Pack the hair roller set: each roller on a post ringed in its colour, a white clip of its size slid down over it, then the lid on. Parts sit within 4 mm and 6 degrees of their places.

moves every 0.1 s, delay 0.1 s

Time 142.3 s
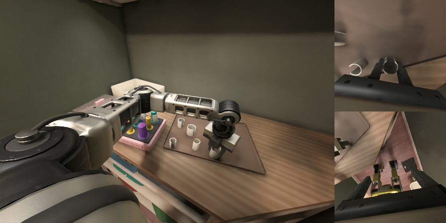C534 R569545256500600500571500430110e607503196 L550602325510599510569500427036e476548341 E544534

L500464500
L498454501
L490452504
L479457509
L466471515
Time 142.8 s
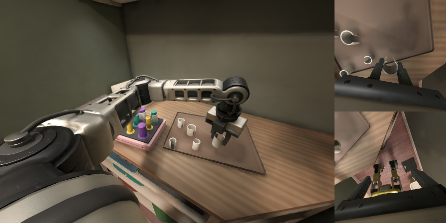C534 R569545256500600500571500430110e607503196 L547580327510599510569500427036e472538343 E544534

L456484519
L451492521
L451496522
L451498522
L451497521
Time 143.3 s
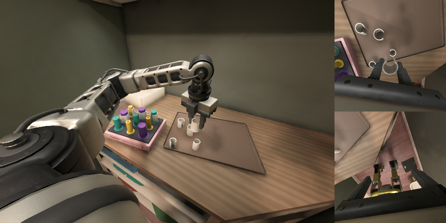C534 R569545256500600500571500430110e607503196 L522573338511599510569500427036e444536342 E544534

L451497521
L451497522
L451497521
L452497521
L452497522
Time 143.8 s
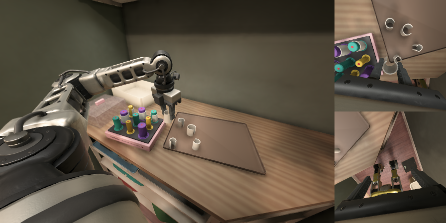C534 R569545256500600500571500430110e607503196 L495571349510599510569500427036e418535331 E544534

L451497522
L451497521
L452498521
L457501519e480498479
L464504516e486500483
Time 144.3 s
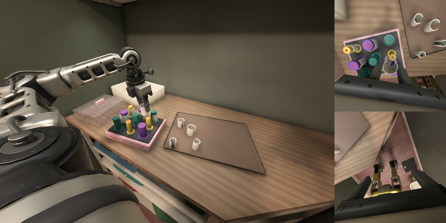C534 R569545256500600500571500430110e607503196 L468570361510599510569500427036e403532317 E544534

L477507511e492500490
L488509505e496501495
L496505502
hold
hold
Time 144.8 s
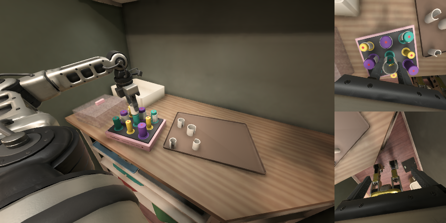C534 R569545256500600500571500430110e607503196 L459573365510599510569500427036e400533314 E544534

hold
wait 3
L500507499
L501515499
L501521499
L500524500
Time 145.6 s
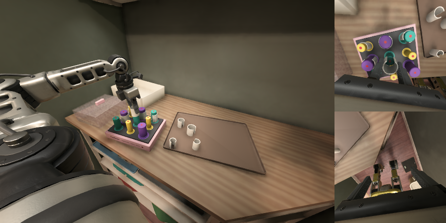C534 R569545256500600500571500430110e607503196 L460578365510599510569500427036e400533313 E544534

L500527500
L500527500499500500500
L500523500
L500518500
L500514500
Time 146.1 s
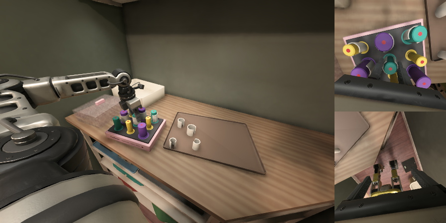C534 R569545256500600500571500430110e607503196 L460590365510599509569500427036e400532313 E544534

L500513500
L500514500
L500518500
hold
L499518500
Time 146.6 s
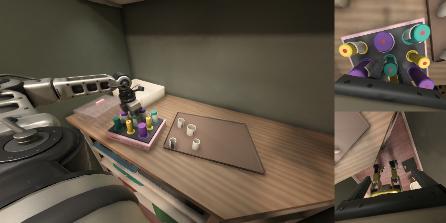C534 R569545256500600500571500430110e607503197 L460591366511599511569501427036e400532314 E544534

hold
hold
L499510500
L499503500498500501510
L500501500
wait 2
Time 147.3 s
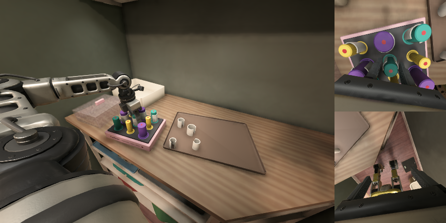C534 R569544256500600500571500430110e607502196 L460591365510599509569500428046e400532313 E544534

L500497500
L500489500
L500478500
L502465500500498500500
L506457501499494501500
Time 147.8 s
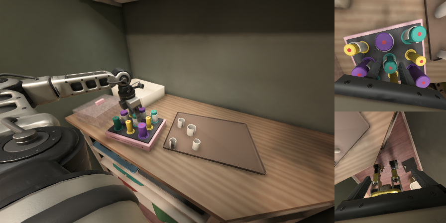C534 R569544256500600500571500430110e607503196 L460586365510599509569500427046e400532313 E544534

L518464503499488501500
L531477505498484502507
L540491507497482502500
L543502507498482502500
L543508506498482501500
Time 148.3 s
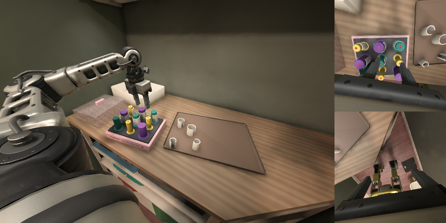C534 R569545256500600500571500430110e607503196 L475570367505600508586500448053e414534328 E544534

L543509507498482501500e537504526
L543509507497482501500e539502523
L543509506497482500500e539503520
L543509506498482500500e541504517
L543509507498482500500e541503514
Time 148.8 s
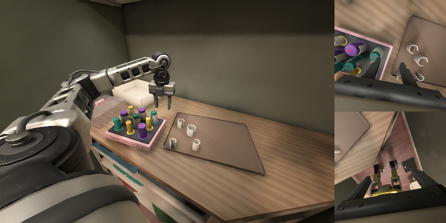C534 R569545256500600500571500430110e607503196 L498575371501600504598500480053e436537340 E544534

L542514506498482500500
L538521505498483500500
L527529504498488500500
L516532503499493500500
L507526501
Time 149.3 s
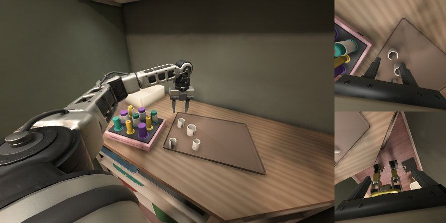C534 R569545256500600500571500430110e607503196 L517587373500600499600500509053e453541343 E544534

L502516500
L500507500
L499502500
hold
hold
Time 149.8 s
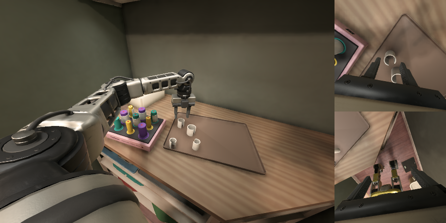C534 R569545256500600500571500430110e607503196 L519593374500600500599500510053e454543343 E544534

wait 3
L499507500
L499514501500499499500
L499519501
L500519500
L500516500
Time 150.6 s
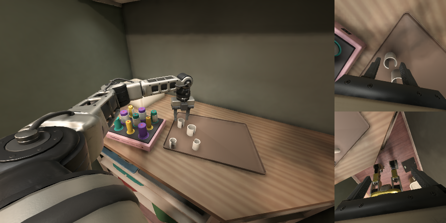C534 R569545256500600500571500430110e607503196 L518598374501600500599499511053e453545343 E544534

L500510500
hold
L500501500
L500500500500500500480
hold
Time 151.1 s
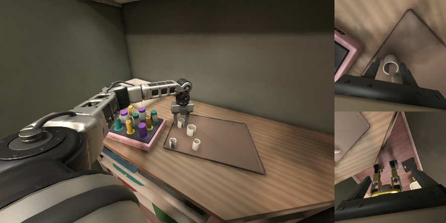C534 R569545256500600500571500430110e607503196 L518603374501600500599499511053e453546343 E544534

hold
hold
L501498500
L501489500
L500478500
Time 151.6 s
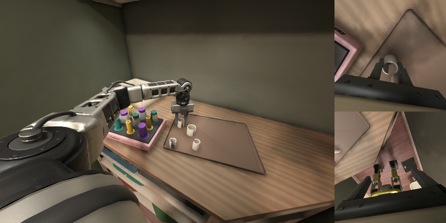C534 R569545256500600500571500430110e607503196 L519601374501600500599499511036e453546343 E544534

L499465500
L499455500
L494450499
L487452497
L472464494
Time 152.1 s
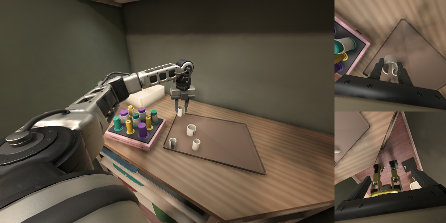C534 R569545256500600500571500430110e607503196 L515577373501600500599499511036e451538343 E544534

L459477492
L451489491
L448495490
L448499489
L448499489
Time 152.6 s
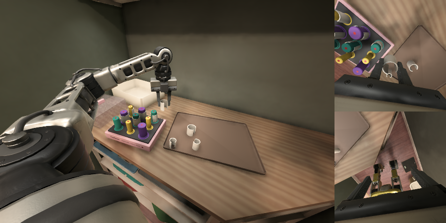C534 R569545256500600500571500430110e607503196 L489571368501600500599499511036e427536336 E544534

L448499489
L448499490
L448499490
L448498490
L448498490e468498465
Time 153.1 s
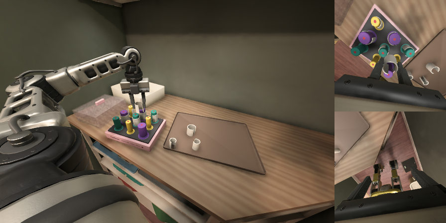C534 R569545256500600500571500430110e607503196 L460570363501600500599499511036e405533319 E544534

L449500490
L455503491
L462505492
L476507495
L488508498
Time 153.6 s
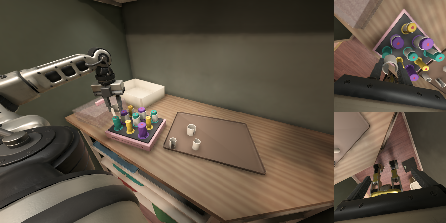C534 R569545256500600500571500430110e607503196 L439571358501600500599499511036e395532305 E544534

L496506499
L499502500
hold
hold
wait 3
L500507500
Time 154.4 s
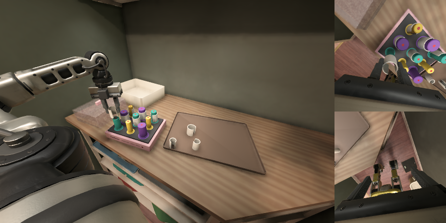C534 R569545256500600500571500430110e607503196 L437573358500600500599500511036e393531302 E544534

L501515500501500501500
L500521500e499502498
L500524500e499502498
L500527500e499500498
L500528500e500500500
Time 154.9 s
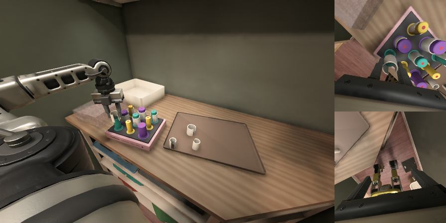C534 R569544256500600500571500430110e607503196 L437582358500600501599500511036e393531301 E544534

L500523500e500501500
L500518499
L500515499
L500513500
L500514500
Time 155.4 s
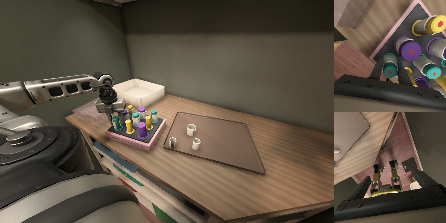C534 R569544256500600500571500430110e607503196 L437591358500600501599500511036e393531301 E544534

L500517500
L500517499
hold
hold
L500508499
L500501499498501500510
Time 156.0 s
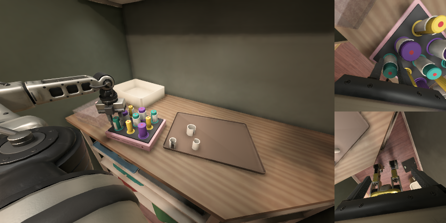C534 R569545256500600500571500430110e606503197 L437591359500600502599500512036e393531302 E544534

L500499499
hold
hold
L500498500
L500490500
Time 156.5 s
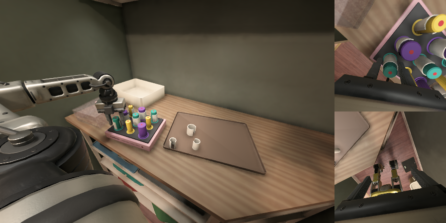C534 R569544256500600500571500430110e607502196 L437591358500600500599500511046e393531301 E544534

L501478500
L503465500501499500500e501502502
L507457499e502504505
L521463495501498500500
L537475491501497500500
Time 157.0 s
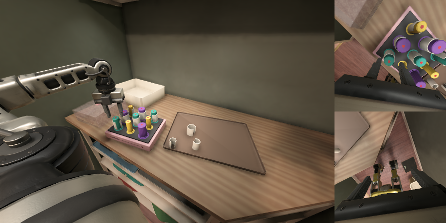C534 R569544256500600500571500430110e607503196 L440574357500600502599500512046e394532304 E544534

L547490489502496500500
L551502488502496501500
L551507487502496501500
L551508488502496500500
L551508488502496500500
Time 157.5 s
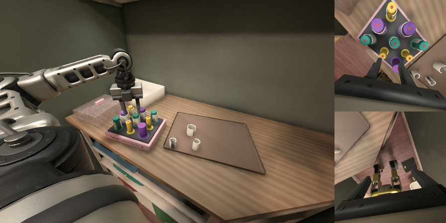C534 R569545256500600500571500430110e607503196 L466572351498600506598501519046e405533319 E544534

L552509487502496500500
L552508487502495500500
L551508488502495500500e543505531
L550508488502496500500e547503527
L551507488502496500500
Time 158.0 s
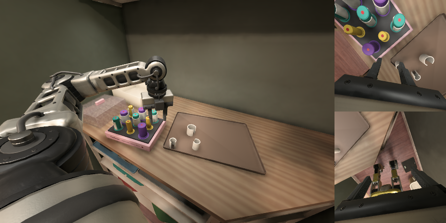C534 R569545256500600500571500430110e607503196 L494577344497600509596501527046e428536337 E544534

L551507488502496500500
L551508487502496500500
L550511487502496500500
L548515488502497500500
L538522491501498500500
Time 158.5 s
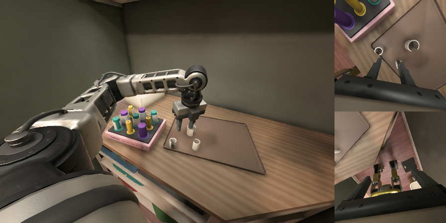C534 R569545256500600500571500430110e607503196 L520581337495599512594500534046e453539343 E544534

L525527494
L512522497
L504515499
L501507500
hold
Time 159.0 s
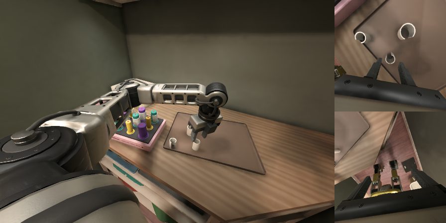C534 R569545256500600500571500430110e607503196 L532592334495599513593500536046e465544343 E544534

hold
hold
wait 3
L499507501
L498515502500499500500
L498520503
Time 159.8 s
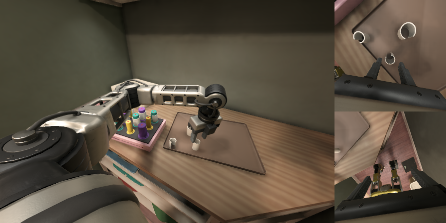C534 R569545256500600500571500430110e607503196 L532595335495599513593500536046e464546343 E544534

L499520503
L499516502
L500511501e499501500
L500505501
hold
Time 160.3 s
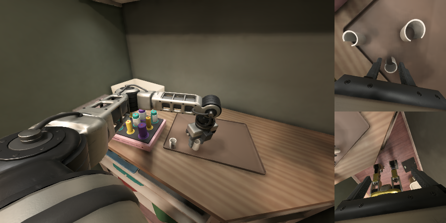C534 R569545256500600500571500430110e607503196 L531603336495599513593500537046e463548343 E544534

hold
L500500500500500500480
hold
hold
hold
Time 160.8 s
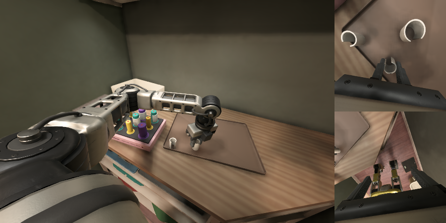C534 R569545256500600500571500430110e607503196 L531603336495599513593500537030e463548343 E544534

L500499500
L498491500
L495480501500501500500
L487472505500503500500
L479468510500506500500
L475473511500512500500
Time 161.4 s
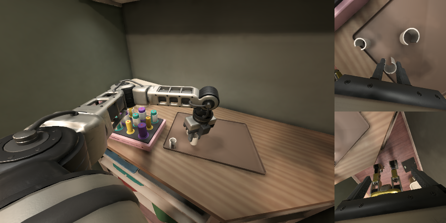C534 R569545256500600500571500430110e607503196 L527593337495599513594500533030e460545343 E544534

L473480511500516500500
L473484511500517500500
L473486511500517500500
L474486511500518500500
L474486512500518501500
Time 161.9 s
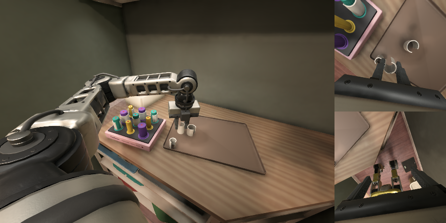C534 R569545256500600500571500430110e607503196 L511582344501599514600499500030e439538341 E544534

L473487511500517501500
L473487511500517500500
L473486511500518500500
L474486511500518500500
L474487511500518501500
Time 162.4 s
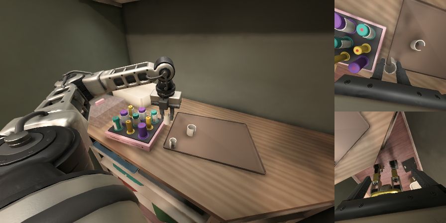C534 R569545256500600500571500430110e607503196 L498575350505599514595499470030e426536336 E544534

L473487512500518501500
L472487511500517500500
L471489511500516500500
L471497512500513500500
L474506511500508500500
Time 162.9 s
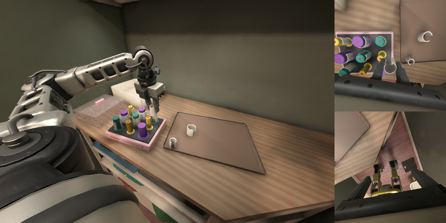C534 R569545256500600500571500430110e607503196 L481569357509599511580500440030e411534325 E544534

L483511507
L493511503500501501500
L499507501
L500502500500500500500
hold
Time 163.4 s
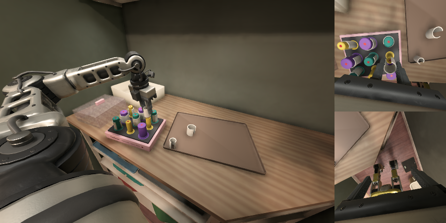C534 R569545256500600500571500430110e607503196 L476573359509599511578500437030e408533322 E544534

hold
L501500500
hold
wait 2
L501507500
L502515500
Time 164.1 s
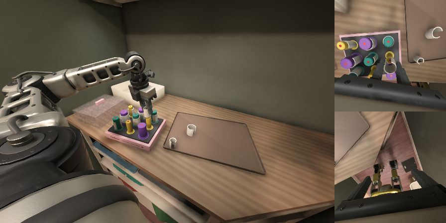C534 R569545256500600500571500430110e607503196 L476573359509599511578500438030e408533322 E544534

L501521500
L500524500
L500526500
L500527500
L500523500
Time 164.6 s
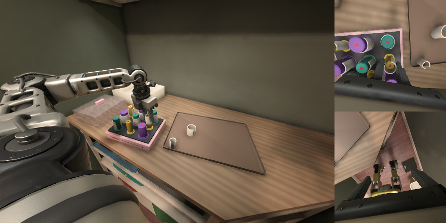C534 R569545256500600500571500430110e607503196 L477585359509599511578500438030e407534322 E544534

L500518500
L500514500
L500513500
L500514500
L500517500
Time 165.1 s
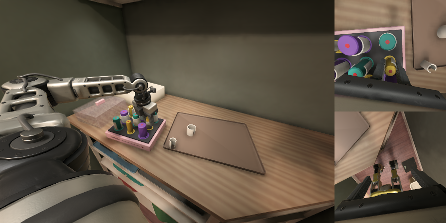C534 R569545256500600500571500430110e607503197 L477591360509599512578500438030e407534322 E544534

L500518500
hold
hold
L499510500
L499502500499500501510
L500501499
